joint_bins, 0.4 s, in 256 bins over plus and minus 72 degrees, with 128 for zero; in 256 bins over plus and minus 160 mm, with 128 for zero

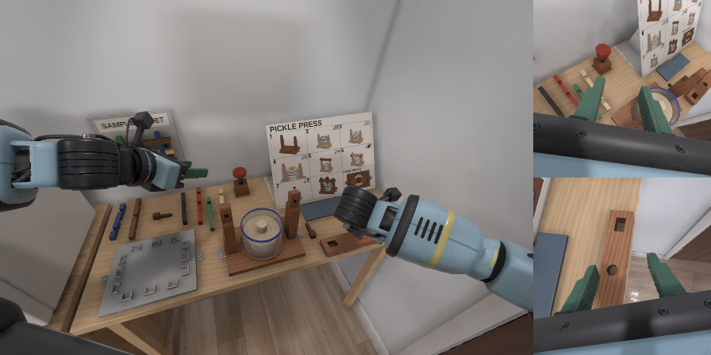R joints 89 24 -86 91 -145 100 106, 581 -184 102, 45 -44 -78, -67 -74 3, 63. L joints 152 70 -139 132 44 -38 -113, 512 273 285, 78 -27 -57, -33 -94 0, 44. Torso joints 464. Base. Camera 160 19 592, 75 17 -64, 22 -98 0

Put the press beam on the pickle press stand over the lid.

136 111 107 96 135 127 157 146 128 128 128 128 128 128 128 102 128 128 128 128
